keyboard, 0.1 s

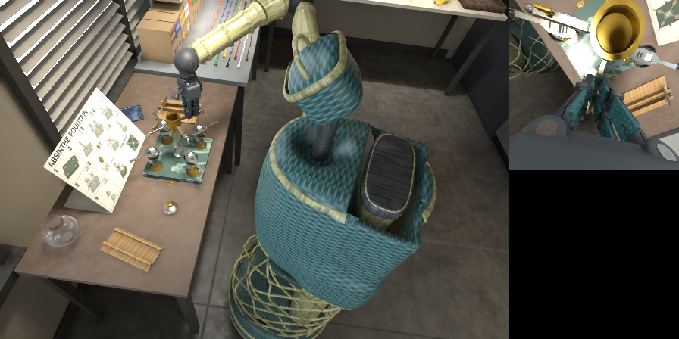R -192 869 965, -1 100 -1, -62 0 79, 11. Base. Camera 1869, 6 78 62, 100 -7 0

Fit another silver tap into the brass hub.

> a2 s2 x11
